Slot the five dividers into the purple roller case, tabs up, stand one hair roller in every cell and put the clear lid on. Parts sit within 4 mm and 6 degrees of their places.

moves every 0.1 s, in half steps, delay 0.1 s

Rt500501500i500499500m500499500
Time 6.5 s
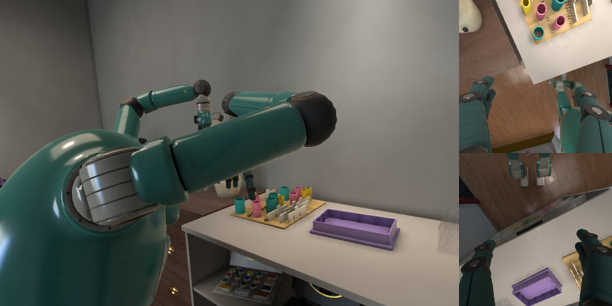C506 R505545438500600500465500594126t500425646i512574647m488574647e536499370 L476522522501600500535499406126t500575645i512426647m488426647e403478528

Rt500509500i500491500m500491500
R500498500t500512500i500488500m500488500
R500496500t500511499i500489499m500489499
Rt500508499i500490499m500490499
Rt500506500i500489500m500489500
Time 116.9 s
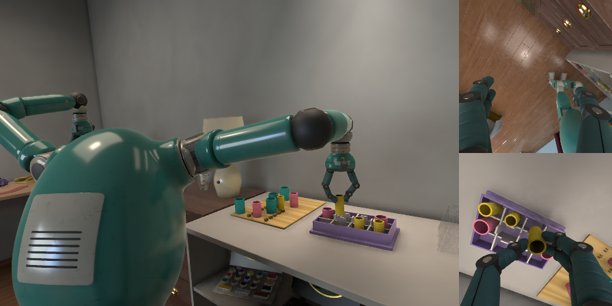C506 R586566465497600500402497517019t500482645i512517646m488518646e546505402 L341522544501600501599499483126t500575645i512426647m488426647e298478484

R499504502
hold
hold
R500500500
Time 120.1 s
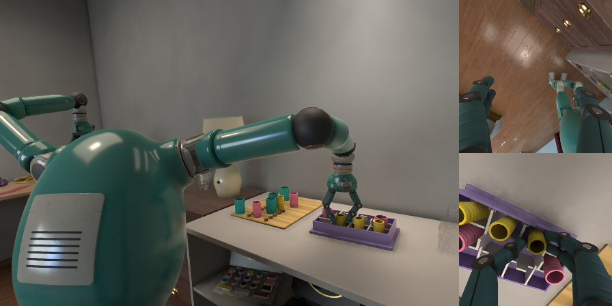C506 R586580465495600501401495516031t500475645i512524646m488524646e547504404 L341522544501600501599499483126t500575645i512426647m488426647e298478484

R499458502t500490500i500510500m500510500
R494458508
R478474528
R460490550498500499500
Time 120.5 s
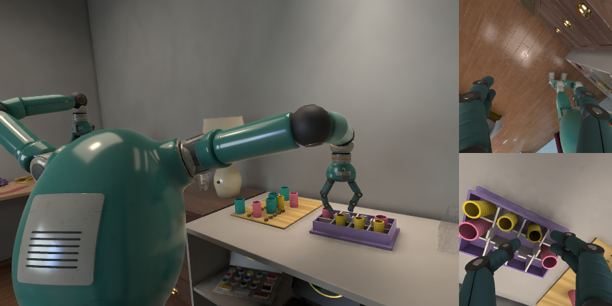C506 R584572468495600501401495516050t500466645i512533647m488533646e547503404 L341522544501600501599499483126t500575645i512426647m488426647e298478484

R443498574e519498533
R430502592e525498547
R421502601e528494561
R420500603501500498500e527490573
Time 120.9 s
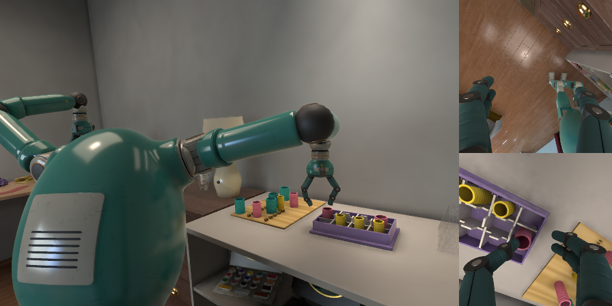C506 R569572486496600500401496516051t500466645i512534647m488533646e552502414 L341522544501600501599499483126t500575645i512426647m488426647e298478484

R420500603e526490582
R420500603
R420502603500502500500
R421506598
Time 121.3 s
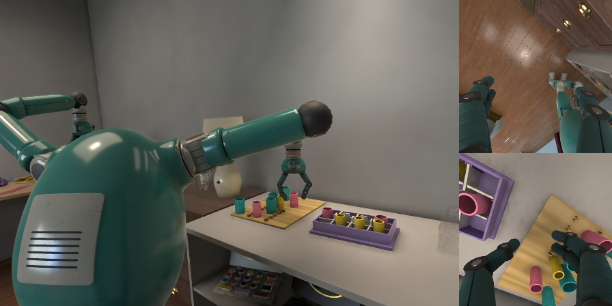C506 R552572508497600500401497517051t500466645i512534647m488533646e557499434 L341522544501600501599499483126t500575645i512426647m488426647e298478484

R425508592501500498500
R435508581
R456506555500500500500
R476504530
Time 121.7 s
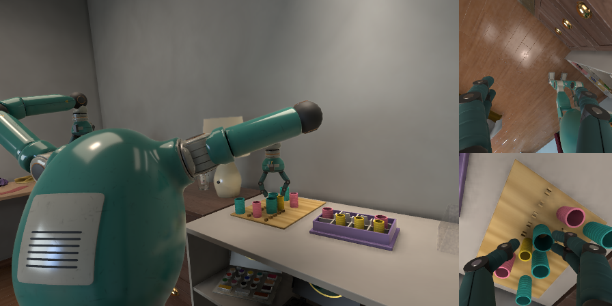C506 R538573524498600500401498517051t500466645i512534647m488533646e557498453 L341522544501600501599499483126t500575645i512426647m488426647e298478484

R492502511
hold
hold
hold
hold
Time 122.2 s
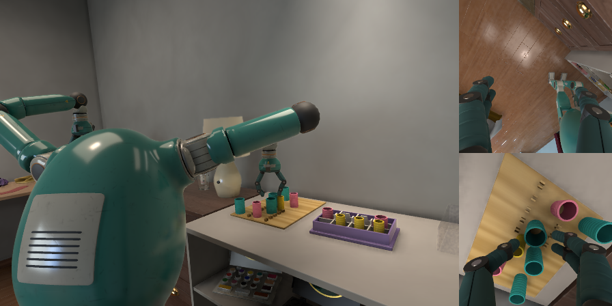C506 R537574526498600500401498517051t500466645i512534647m488533646e557498455 L341522544501600501599499483126t500575645i512426647m488426647e298478484

R500506500
R502514501t500504500i500496500m500496500
R503528500t500505500i500495500m500495500
R501536498i500495500
R500532500t500505500i500495500m500495500
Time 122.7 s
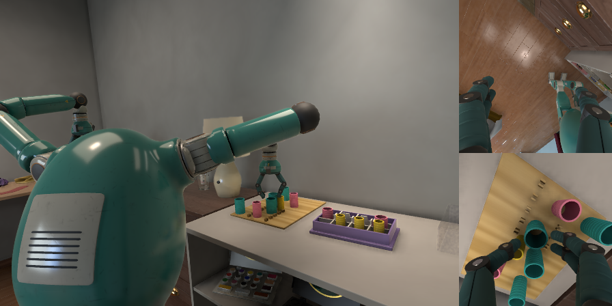C506 R538578526498600500402498517044t500469645i512530647m488530646e557499456 L341522544501600501599499483126t500575645i512426647m488426647e298478484

R500520500t500505500i500495500m500495500
R501510498501500498500t500505500i500495500m500495500
Rt500502500i500498500m500499500
Rt500508497i500494498m500494498
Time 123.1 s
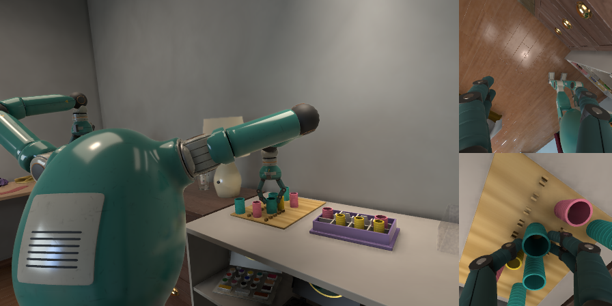C506 R537582526499600500401499517037t500472646i512527647m488526647e557500456 L341522544501600501599499483126t500575645i512426647m488426647e298478484

Rt500515495i500489497m500490497
Rt500516495i500488497m500488497
Rt500516495i500487497m500488497
R499498502
R499486502
R502468501
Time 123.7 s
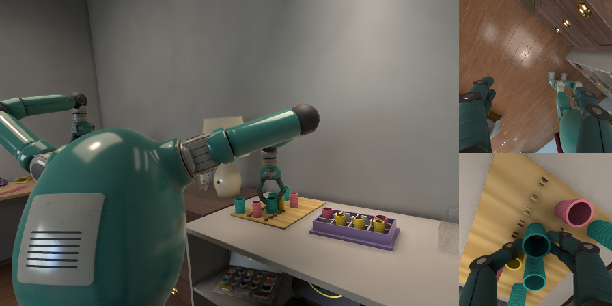C506 R537581526499600500401499517035t500474645i512526646m488526646e557500456 L341522544501600501599499483126t500575645i512426647m488426647e298478484

R500440500
R500420500
R500426500
R505448496
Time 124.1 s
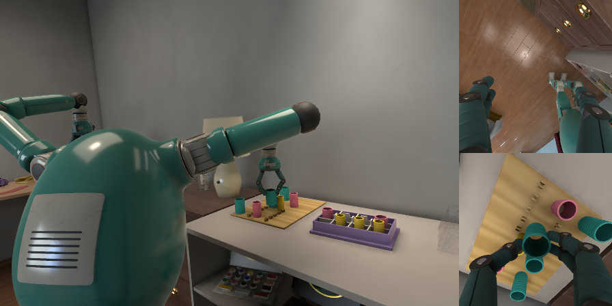C506 R538568526499600501401499517035t500474645i512526647m488526646e557498453 L341522544501600501599499483126t500575645i512426647m488426647e298478484

R519474487
R538492473
R567500454
R589500440
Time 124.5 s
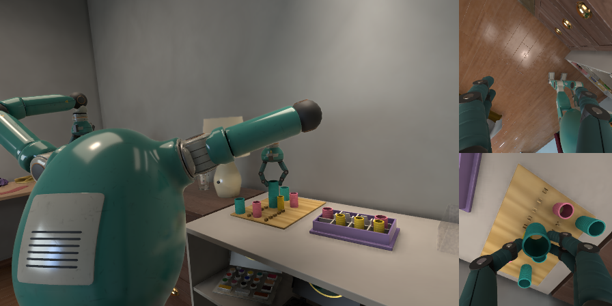C506 R543563522499600501401499517035t500474645i512526647m488526646e557498446 L341522544501600501599499483126t500575645i512426647m488426647e298478484

R599500433
R600500431e497512434
R603500431500500500500
R602500432
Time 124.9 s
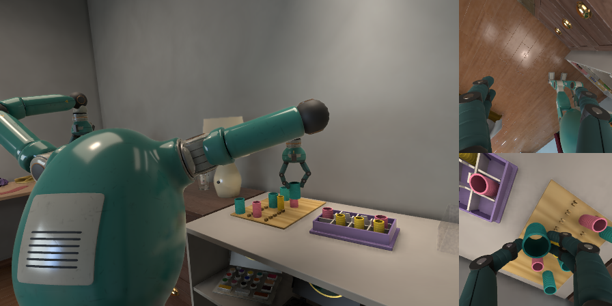C506 R565563508498600501401498517035t500474645i512526647m488526646e556500431 L341522544501600501599499483126t500575645i512426647m488426647e298478484

R599502433
R590502439
R567508454
R544516470500500500500
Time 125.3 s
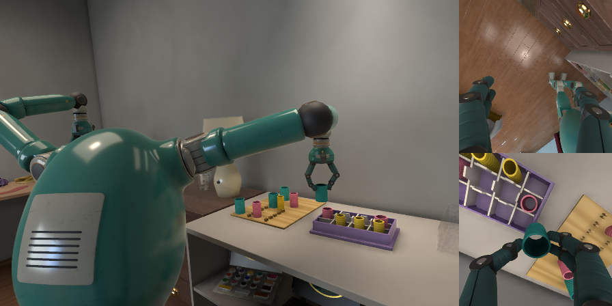C506 R586564493498600501401498517035t500474645i512526647m488526646e555500425 L341522544501600501599499483126t500575645i512426647m488426647e298478484

R521524488
R508528496
R500522500
R499512502
